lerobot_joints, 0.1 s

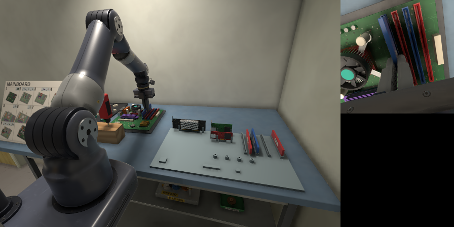R joints -7 57 63 0 60 6, 622 67 56, 1 0 -100, 2 -100 0, 5. Torso joints 540. Base. Camera -183 -334 424, 86 28 -42, 27 -96 -7
{"j1.pos": -6.8, "j2.pos": 56.6, "j3.pos": 63.0, "j4.pos": -0.2, "j5.pos": 60.0, "j6.pos": 5.8, "grip.pos": 5, "t1.pos": 539.8, "forward.pos": 0.0, "left.pos": 0.0, "turn_left.pos": 0.0}

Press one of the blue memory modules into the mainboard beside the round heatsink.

{"j1.pos": -6.8, "j2.pos": 58.3, "j3.pos": 63.2, "j4.pos": -0.2, "j5.pos": 58.4, "j6.pos": 5.8, "grip.pos": 0, "t1.pos": 538.6, "forward.pos": 0.0, "left.pos": 0.1, "turn_left.pos": 0.0}
